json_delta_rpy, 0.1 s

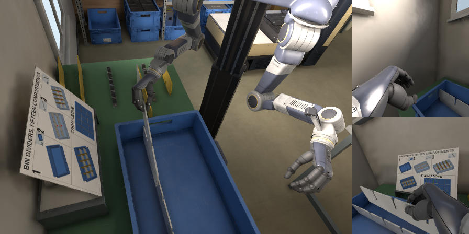R 417 -180 274, 55 50 -67, 76 -64 14, 0, tips 16 40 125, 21 57 125, 4 54 125, -12 51 121, -27 51 110. L 469 365 343, 59 -41 -69, -79 -44 -41, 25, tips 15 -27 124, 21 -67 125, 4 -67 125, -12 -67 122, -28 -70 109. Base. Camera 900 138 905, -61 -23 -76, -47 88 11

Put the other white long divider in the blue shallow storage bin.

{"right": {"position": {"x": 4.5, "y": 23.1, "z": -0.2}}}
